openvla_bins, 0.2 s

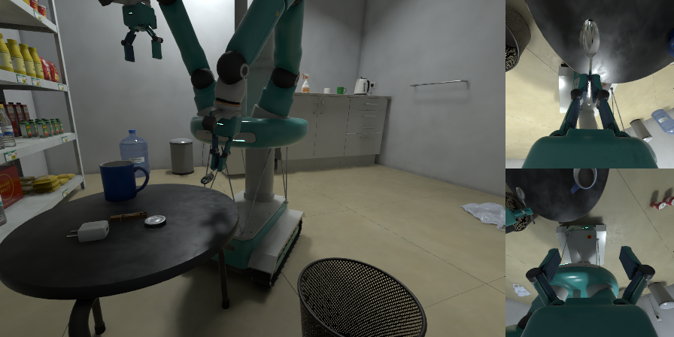R -312 -309 659, -1 97 25, -91 -12 41, 96. L -89 -11 601, -19 92 35, -94 -28 21, 7. Camera 709, 1 -97 -25

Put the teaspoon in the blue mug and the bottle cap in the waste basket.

128 128 128 128 128 128 255 128 114 125 146 105 129 20
